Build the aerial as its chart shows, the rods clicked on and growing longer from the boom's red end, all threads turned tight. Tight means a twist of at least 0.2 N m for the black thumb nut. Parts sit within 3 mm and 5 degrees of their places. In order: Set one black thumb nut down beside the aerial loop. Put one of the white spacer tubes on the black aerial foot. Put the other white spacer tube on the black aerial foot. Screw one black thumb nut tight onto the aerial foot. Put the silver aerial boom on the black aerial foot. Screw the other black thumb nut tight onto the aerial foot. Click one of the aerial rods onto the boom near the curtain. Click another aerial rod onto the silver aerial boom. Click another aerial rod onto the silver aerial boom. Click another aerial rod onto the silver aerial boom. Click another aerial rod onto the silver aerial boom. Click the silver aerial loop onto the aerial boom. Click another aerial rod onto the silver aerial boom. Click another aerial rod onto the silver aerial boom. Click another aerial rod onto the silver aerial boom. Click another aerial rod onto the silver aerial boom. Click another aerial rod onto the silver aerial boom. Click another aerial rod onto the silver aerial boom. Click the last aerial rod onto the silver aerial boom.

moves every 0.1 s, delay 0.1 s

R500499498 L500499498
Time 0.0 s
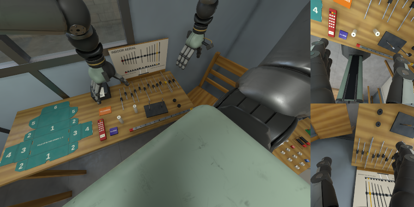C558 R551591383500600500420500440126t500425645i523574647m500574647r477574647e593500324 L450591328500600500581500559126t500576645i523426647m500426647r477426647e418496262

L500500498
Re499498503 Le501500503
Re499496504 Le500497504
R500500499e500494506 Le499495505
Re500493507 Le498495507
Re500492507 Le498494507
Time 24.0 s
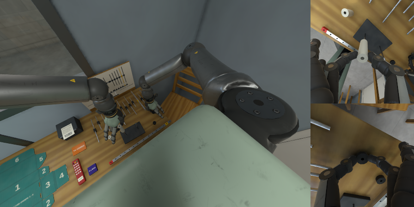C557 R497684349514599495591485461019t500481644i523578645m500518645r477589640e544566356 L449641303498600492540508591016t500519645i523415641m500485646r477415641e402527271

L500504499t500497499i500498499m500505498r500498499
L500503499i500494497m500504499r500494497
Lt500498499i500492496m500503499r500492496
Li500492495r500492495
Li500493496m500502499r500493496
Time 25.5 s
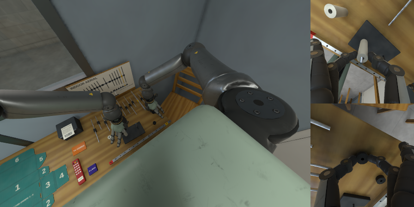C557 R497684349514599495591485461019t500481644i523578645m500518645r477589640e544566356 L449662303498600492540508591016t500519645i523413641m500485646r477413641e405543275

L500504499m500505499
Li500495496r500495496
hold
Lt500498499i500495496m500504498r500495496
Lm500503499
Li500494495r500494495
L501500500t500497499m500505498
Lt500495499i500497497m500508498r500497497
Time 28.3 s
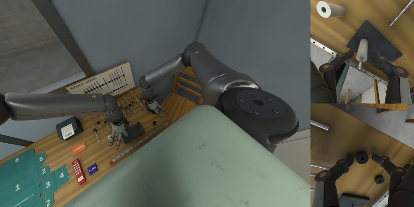C557 R497684349514599495591485461036t500473644i523602630m500527647r477594636e544566356 L449666303498600492540508591034t500527645i523398630m500475647r477398629e405546276

R499490496500494500500 L499485500
R499481490500487501500 L498474499500499500500
R501479483500477502500t500502500 L495466497500495500500e491475492
R502482477500470502500t500509499 L492464495501491500500e487473488
R502486473500467503500t500511499 L483473492501487500500
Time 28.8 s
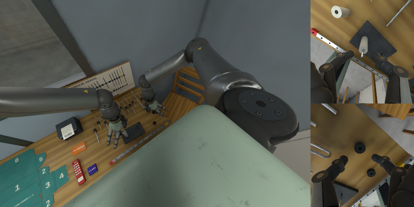C558 R497677344513599498598487485048t500462647i523603629m500527647r477594636e546561356 L448654302498600493535508593034t500527645i523398629m500475647r477398629e403538273

R501489472500466503500t500508499 L475485490500485500500
R501492473499465503500e498492501 L471499489500483500500
R501494473499466503500t500502499 L470509489501483500500
R502498475499471502500 L471515488501483500500
R502501478499478502500 L473516488501484500500
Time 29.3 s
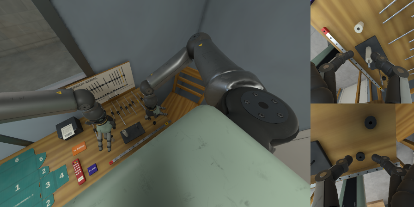C558 R498672329506600504586493551038t500471645i523603629m500527647r477594636e546557357 L433652297501600494503506600034t500527645i523398629m500475647r477398629e389536261

R502502487499488501500 L478517490500487500500
R501500495 L484515493500490500500
L492509496
L498503498
R500499500500500500500
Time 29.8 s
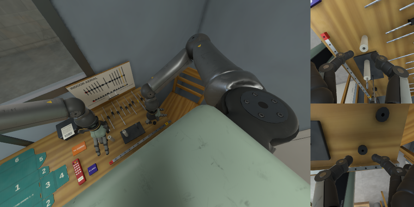C557 R499673326505600503580494560038t500471645i523603629m500527647r477594636e546558357 L426658294502600495488506599034t500527645i523398629m500475647r477398629e384541257

hold
hold
hold
R503513498 L499512500501499501500
R505525498 L499523501e500525502
R504526499e502520497 L500523500e500527501
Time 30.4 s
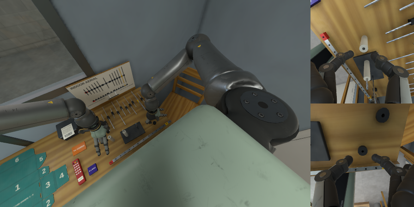C557 R499675326505600503580494560038t500471645i523603629m500527647r477594636e546559357 L426660295501600495488505599034t500527645i523398629m500475647r477398629e384542258

R501519500e505520496 L499517499
R500510499 L500509499
hold
hold
hold
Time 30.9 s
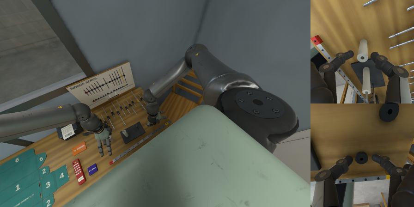C558 R500684326505600503580494560038t500471645i523603629m500527647r477594636e547567355 L426669295501600495488505599034t500527645i523398629m500475647r477398629e384550258

Rt500502500m500497500r500508493 Lt500498500m500503500
Rt500505500m500494500 Lt500495500m500506500
L500500499
Rt500505500m500494500 Lt500495500m500506500
Rt500505500 Lt500495500
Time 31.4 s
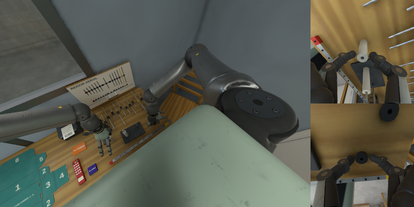C558 R500684326505600503580495560029t500475645i523603629m500522647r477598633e547567355 L426669295501600495488505599025t500523645i523398629m500480647r477398629e384550258

Rt500504499m500493498 Lt500496499i500501501m500508498
R500499499t500514495i500496504m500478491r500501499 Lt500486495i500503503m500521491r500503502
Rt500502500i500500501m500497499r500504496 Lt500485494i500506505m500523489r500506505
Rt500507498i500497503m500491497r500502498 L500499499t500486495i500506505m500519492r500506505
Rt500512496i500496504m500483494r500499501 Lt500488496i500506505m500517493r500506505
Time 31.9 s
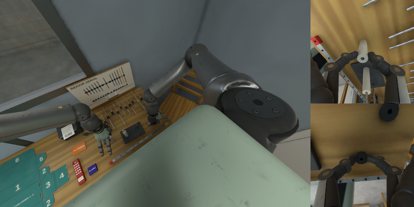C557 R500684326505600503580495560021t500478645i523602630m500517646r477598633e547567355 L426669295501600495488505599016t500519644i523402632m500485646r477402633e384550258

Rt500514495i500493506m500481492r500496503 Lt500489496i500506505m500516493r500506505
R500499499t500513496i500493506m500482493r500495504 Li500507505m500516494r500507505
R500498499t500511496i500493505m500484494r500495504 L500498499t500490497i500507504m500515495r500507505
R502494500t500509497i500495504m500486495r500495504 L500492499t500491497i500507504m500514495r500504503
R505489502t500508498i500495503m500488496 L500483499i500507504m500513495r500503502
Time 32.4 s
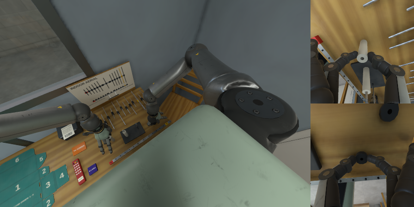C558 R500683326505600503580495560019t500480644i523592638m500517646r477592638e547567355 L426668295501600495488505599016t500519644i523412640m500485646r477411640e384550258

R511485507t500507498i500495503m500489496 L500471499t500493498i500507504m500511496r500501500
R517483512t500506498m500490497 L501462499t500494498i500507503m500509496
R524484516t500506498i500496502m500492497 L502455499t500495498m500508497r500501500
R526486518t500505499m500493498r500502499 L505452501t500496499i500501501m500507498r500503502
R522493514t500504499m500494498r500503498 L512454504t500495498i500498499m500508497r500504502
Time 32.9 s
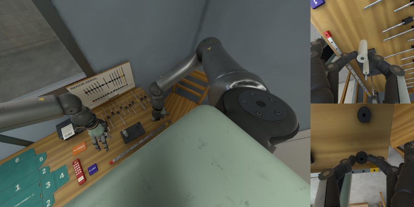C557 R508676332505600503580495560020t500479645i523585642m500517646r477587641e558561356 L426649295501600496488504599017t500519645i523421644m500484646r477413641e382540254

R516499510i500499500r500504497 L519457507499501500500t500494498i500499500m500509497e513473508
R508501505 L529466512i500501500e520478517
Rt500504499i500502499m500495499r500503498 L538476515r500503501
Rt500503499i500503498r500501499 L543487517r500504502
Ri500504498 L545495517
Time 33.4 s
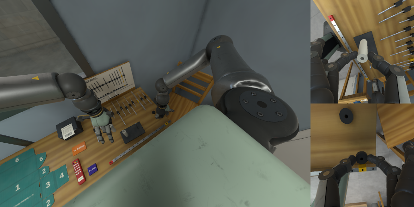C557 R514675336505600503580495560021t500479645i523585642m500518647r477592638e567558354 L441631301500600495488505599017t500519645i523421644m500484647r477419643e389527260

Ri500504498m500496498r500502499 L546500517
Rt500502500i500505497m500497499r500501499 L546501517
Ri500505497r500501499 L545502517
Rt500503499i500504497m500495499r500501499 L541503516
Ri500501499r500499500 L533506512t500495498i500499500m500508497r500499499e529505516
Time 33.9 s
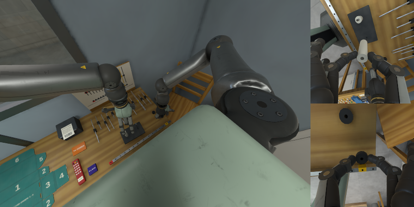C558 R514675336505600503580495560022t500478645i523591638m500518647r477592637e566558354 L465632311500600494488506599017t500519645i523421644m500484647r477421645e408530275

Rr500499500 L523508508
Ri500501499m500496499r500501500 L510505503
Rt500502499i500502498m500497499r500503498 Lt500494498i500501500m500510497
Ri500503498r500503498 L500499498t500493498i500502501m500511496r500501501
Ri500504498r500504497 Lt500492498m500512496
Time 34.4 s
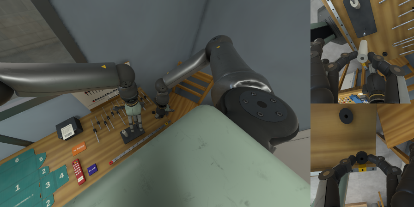C558 R513675336505600503580494560022t500479645i523593636m500518647r477593637e566558354 L473635315500600495488505599017t500519644i523421644m500484647r477420644e418532280

Ri500503498r500506495 Lt500493498m500511496r500502501
Rt500503499m500495498 L500499499i500501500m500510496
Rt500504499i500500499m500494498r500502498 Lt500495498m500508497
R500500499i500502499m500493498r500501500 Li500499499m500507498r500499499
Rt500506499i500502499m500492498r500499500 Lt500496499i500496498m500506498r500496498
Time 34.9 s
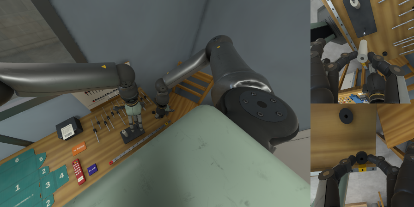C558 R513675336505600503580495560021t500479645i523593637m500518647r477595636e566558354 L473634315500600495488505599017t500519645i523422645m500484647r477422645e418532280

Ri500500499r500499501 Li500495498r500495498
Rt500505499i500498501r500495503 Li500495498r500495498
Rt500503499m500494498 Lt500496499i500496498m500506498r500496498
Rt500502499i500504497m500496498r500500499 L496499498500500499500t500497499i500496498m500505498r500496498
Ri500507495m500496499r500507495 L489500497i500496498r500496497
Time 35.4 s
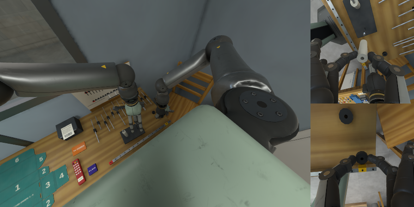C558 R513675336505600503580495560021t500479645i523589640m500518647r477588641e566559354 L473634315500600495488505599018t500519645i523416642m500484647r477416642e418532280

Rt500502499i500508494m500497499r500510493 L485502496500500499500i500496497m500504499r500495497
Ri500507495r500508494 L486504496500500499500i500496498
Ri500505496r500505496 L490505497500500499500t500496499i500499499m500506498r500499499
Rm500496499 L495504498i500501501m500507498r500501501
R501499499t500503499i500501499m500495498 L499503499i500502501
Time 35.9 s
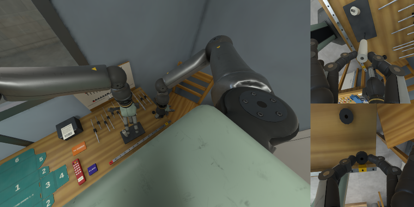C558 R514675336505600503580494560022t500479645i523598634m500518647r477597634e566559354 L467636314502600494488506599018t500519645i523411639m500484647r477411639e412533278

Rt500504499i500499501m500494498r500500499 L500503499i500500499m500506498
L500504498t500497499i500498499m500504499r500499499
Rt500505499i500497502m500493498r500499501 L500505498i500496498m500503499r500497498
Ri500497502r500500499 L500505499t500498499i500495497r500495497
Ri500497502r500501499 L500505499i500496497m500503499r500495496
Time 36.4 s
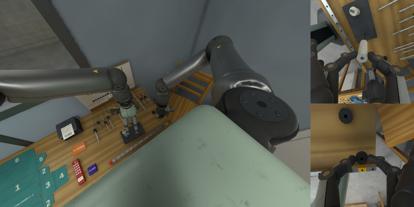C558 R514675336505600503580495560021t500479645i523595636m500518647r477594637e566559354 L467639314502600494489506599018t500519645i523409638m500483647r477409638e412535278

Rt500504499i500496503m500494498 L500506498i500496497m500503499r500495497
Rt500503499i500496503m500495499r500496503 L500506498m500504499
Rt500502499i500498501m500496499r500497502 L500505498t500496499i500499499m500506498r500499499
Ri500501499r500499500 Li500502502m500507498r500499499
Ri500503498m500497499r500502498 Li500504503r500500499
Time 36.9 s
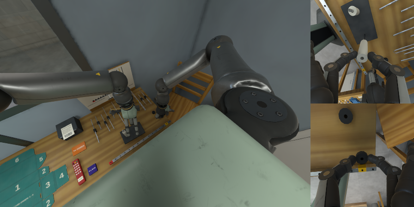C558 R514675336505600503580495560022t500479645i523591638m500518647r477591638e566559354 L467642314502600494489506599018t500519645i523405635m500484647r477406637e413537279

Ri500504497r500504497 Li500505503m500506498r500498498
Rm500496499 Lt500497499i500501500m500504498
Rt500503499i500500499m500494498r500501500 Li500499499m500503499r500496497
Rt500504499i500497502m500493498r500498502 Lt500498499i500497498r500494496
Ri500496503r500495503 Lt500496499m500506498
Rr500498501 Lt500495499i500501501m500507498r500498498
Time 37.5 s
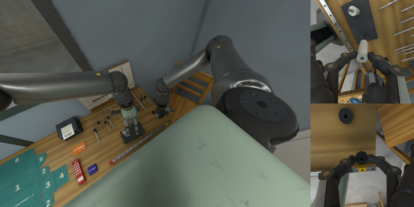C558 R514675336505600503580495560021t500479645i523593636m500518647r477595636e566559354 L467642314502600494488506599018t500519645i523408637m500483647r477406637e413537279

Ri500497502m500494498r500498501 Li500504503m500508497r500501501
Li500506504r500504503
Rt500503499i500499500m500495498 Lt500497499i500504502m500506498r500504503
Ri500501499 L500500498t500498499i500501500m500504499r500501500
L500510498i500496498m500503499r500499499
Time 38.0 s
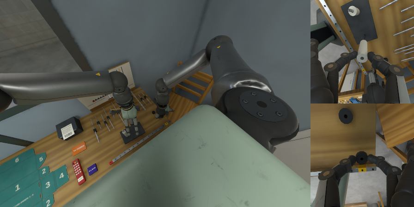C558 R514675336505600503580495560021t500479645i523589639m500518647r477591638e566559354 L467642314502600494488506599017t500519645i523412640m500484647r477407637e413537279

Rt500505499i500501500m500493498 L500521498i500494497
Rt500507498i500497502m500490497r500496503 L500529498i500495496r500498499
Ri500494504m500489497r500493504 L500534499t500497499i500497497m500505498
Ri500493504m500490497r500493504 L500533498t500496499i500497498m500506498r500501500
Rt500505498i500493504m500492497 L500528498t500495499i500497497m500507498r500500499
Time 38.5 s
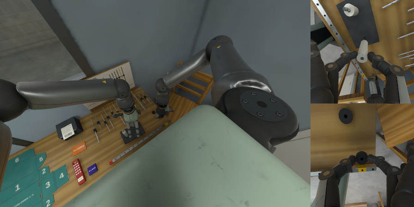C558 R514675336505600503580495560020t500479645i523588640m500517647r477588640e566559354 L467654314502600494488506599018t500519645i523408638m500484647r477405635e414545280

Rt500504499i500497501m500494498 L500521498t500494498i500498499m500509497r500502501
Rt500503499i500502499m500495498r500502499 L500514498i500501500m500508497r500507504
Ri500506497m500496499r500505497 L500507498t500495498m500506498r500507504
Ri500507496r500507496 L500502498t500496499m500504499r500506504
Ri500505497m500494498 Li500503502r500501501
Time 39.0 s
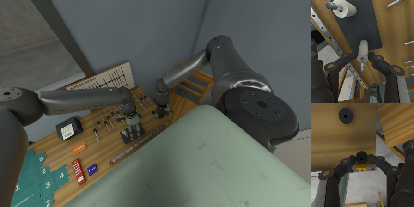C558 R514675336505600503580495560021t500479645i523587641m500518647r477587641e566559354 L467665314502600494488506599017t500519645i523409638m500485646r477412639e416553281

hold
Lt500497499i500502501m500503499
Lt500499500i500499499m500501500
Rt500504499 Lt500501500i500497498m500499500
Ri500499500m500493498r500499501
Ri500498501r500498501 Lt500501500i500499499m500499500
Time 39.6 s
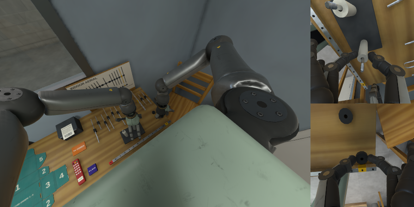C558 R514675336505600503580495560021t500479645i523590639m500518647r477591638e566559354 L467665313502600494489506599020t500521645i523409638m500484647r477412640e416553281

Lm500498500
Rm500494498 Lt500503500m500497500
Lt500507500i500496497m500492500r500495497
Li500493495r500490494
Ri500501500 Lt500503500i500493495r500489492
Rr500501499 Li500494496r500491493
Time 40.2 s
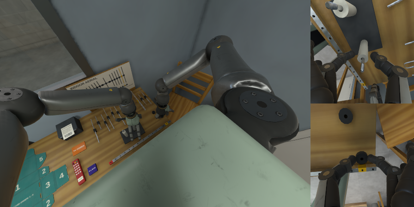C558 R514675336505600503580495560021t500479645i523588640m500518647r477588640e566559354 L467665313502600494489506599033t500527645i523404634m500477647r477406636e416553281

Li500495496r500494495
Li500496497
L500498499r500498498
Ri500501499r500501500 L500496499
L499485499
L499474498e496481499
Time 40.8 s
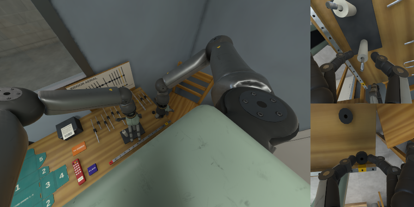C558 R514675336505600503580495560021t500479645i523589639m500518647r477590639e566559354 L467664314502600494489506599034t500527645i523397629m500475647r477398630e416552281

L502464494500496500500e495477497
L505461490500491500500e493477496
L510470481500487500500
L515483473500485500500
L518500469499484500500
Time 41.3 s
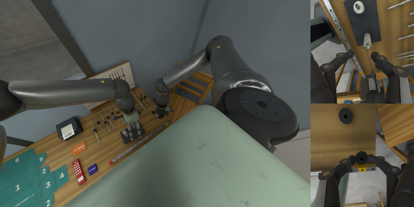C558 R514675336505600503580495560021t500479645i523590638m500518647r477590639e566559354 L470648310503600495477505597034t500527645i523397629m500475647r477398629e412542279

L518513470499483501500
L516523474500483501500
L512530479500484500500
L508537485499488500500
L504540491500493500500
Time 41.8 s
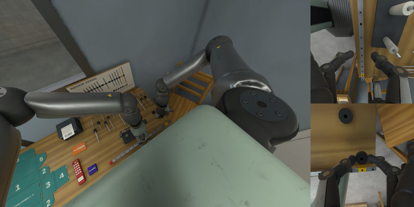C558 R514675336505600503580495560021t500479645i523590638m500518647r477590639e566559354 L478656296503600496448505586034t500527645i523397629m500475647r477398629e413552280

L502535495
L501526497
L500514498500500500500
hold
hold
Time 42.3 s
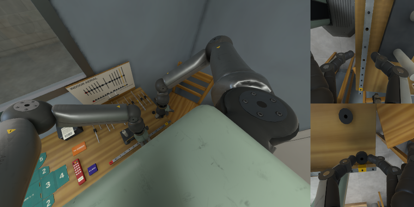C558 R514675336505600503580495560021t500479645i523590638m500518647r477590639e566559354 L479673293503600495443506582034t500527645i523397629m500475647r477398629e416564279

hold
L499508501t500497500m500502500
L498517502t500494500m500505500
L498520500500499500500t500489497i500501501m500515495r500502502e505510500
L499518500t500498500i500500499m500501500r500499500
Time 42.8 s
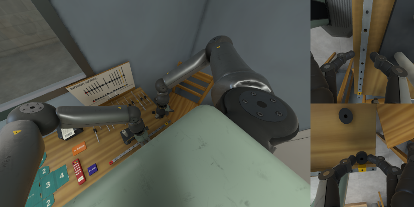C558 R514675336505600503580495560021t500479645i523590638m500518647r477590639e566559354 L479677294503600495443506582028t500524645i523397629m500478647r477398629e417566279

L500515499t500496499i500500499m500505499
L500511498501500500500t500501501m500496502
hold
L500501499i500498498
hold
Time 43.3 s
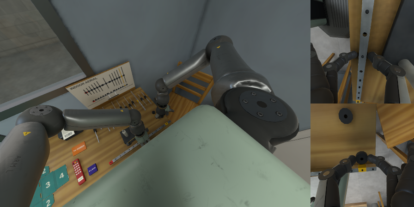C558 R514675336505600503580495560021t500479645i523590638m500518647r477590639e566559354 L479683294503600496442505582022t500521645i523402633m500481646r477399630e419570279

Li500498498
Lt500498500i500495496m500502500
Lt500495500m500505500
Lt500495500
Lt500495500m500505500
Lt500495499i500499499m500506498r500499499
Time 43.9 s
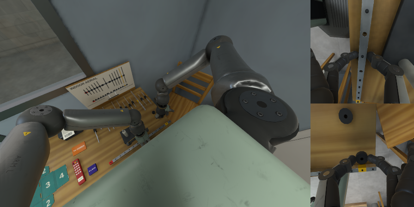C558 R514675336505600503580495560021t500479645i523590638m500518647r477590639e566559354 L479683294503600496442505582015t500517645i523399631m500485647r477399630e419570279

Lt500483492i500501501m500526487r500501501
R499497499 Lt500472484i500504504m500540473r500504504
R496486504 Lt500472483i500507506m500540473r500507506
R492473510 L500498499t500473485i500507506m500538475r500507506
R486465517 L500490499t500474486i500506505r500506505
R482463522 L500480499i500505504m500539474r500506504
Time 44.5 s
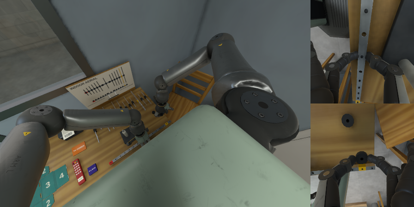C558 R512670338505600503580495560021t500479645i523590638m500518647r477590639e567556354 L479683294503600496442505582009t500514644i523405636m500487646r477405636e419570279

R482471521500500500500e492483503 L498467500i500504503
R487484516e491488503 L494457501500501500500
R493493509 L488451504500502500500r500504502
R498497502 L481451508500503500500r500505503
L472457513499503500500
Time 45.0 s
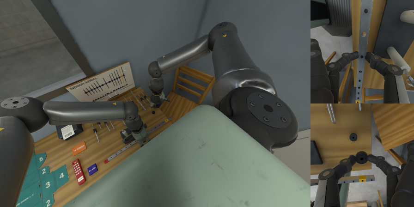C558 R505658348504600503580495560021t500479645i523590638m500518647r477590639e564548355 L476665295504600496444505582009t500514644i523411640m500487646r477412640e413558279

L467466515499503501500r500505502
L469478514500503501500
L477489510500502500500
L487496505r500504502
hold
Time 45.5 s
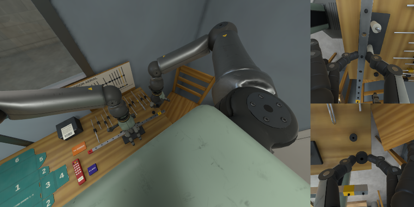C558 R505658348505600503580495560021t500479645i523590638m500518647r477590639e564548355 L462650303503600495448506585009t500514644i523411640m500487646r477419643e403545274

R500499498
hold
hold
hold
R499499499
hold
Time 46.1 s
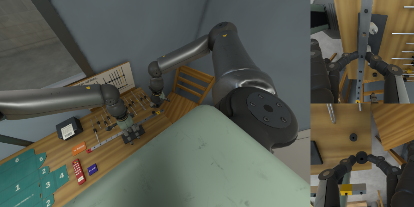C558 R505658348504600503580495560021t500479645i523590638m500518647r477590639e564548355 L461650303503600495448506585009t500514644i523411640m500487646r477422645e403545274

R499499498
hold
hold
hold
L496500504501500500500
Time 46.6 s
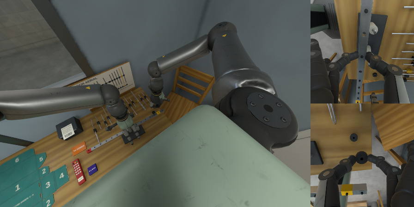C558 R505658348504600503580495560021t500479645i523590638m500518647r477590639e564548355 L461650303503600495448506585009t500514644i523411640m500487646r477422645e403545274

L494502509501501499500e501498500
R500499499 L494504510501501499500
L495504509
L497504504501500500500
L499503500
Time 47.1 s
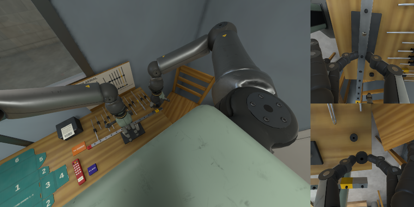C558 R505658348504600503580495560021t500479645i523590638m500518647r477590639e564548355 L458652308504600497449505586009t500514644i523411640m500487646r477422645e403545274

L500503498
L500503499
L500504499
L500505499
hold
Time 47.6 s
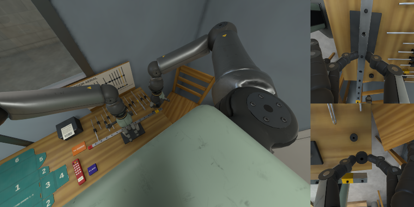C558 R505657348504600503580495560021t500479645i523590638m500518647r477590639e564548355 L458654308504600497449505586009t500514644i523411640m500487646r477422645e403547274

hold
L499499498
hold
hold
L500500498
L500501498
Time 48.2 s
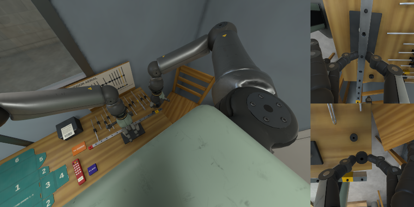C558 R505657348504600503580495560021t500479645i523590638m500518647r477590639e564548355 L458655308504600497449505586009t500514644i523411640m500487646r477422645e403547274

L500503498
L500504499
L500504499
L500503498
L500502498
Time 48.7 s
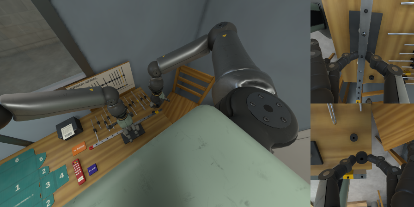C558 R505657348504600503580495560021t500479645i523590638m500518647r477590639e564548355 L458657308504600497449505586009t500514644i523411640m500487646r477422645e403549274

hold
hold
hold
L500504499
L500509499
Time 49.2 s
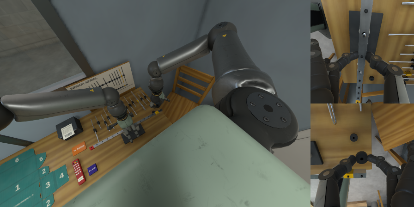C558 R505657348504600503580495560021t500479645i523590638m500518647r477590639e564548355 L458658308504600497449505586009t500514644i523411640m500487646r477422645e403549274

L500507500
L499502501
hold
Lm500540473
hold
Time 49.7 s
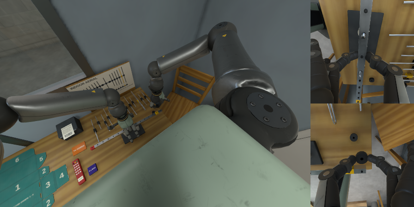C557 R505658348504600503580495560021t500479645i523590638m500518647r477590639e564548356 L458660309504600497449505586009t500514644i523411640m500487645r477422645e404551275

hold
Lt500486494m500523489
Lt500501500m500501500
Lm500500501
Lt500501500m500501500
Lt500501500m500501499
Lt500501500m500501499
Lt500503500m500499499
Lm500499499
hold
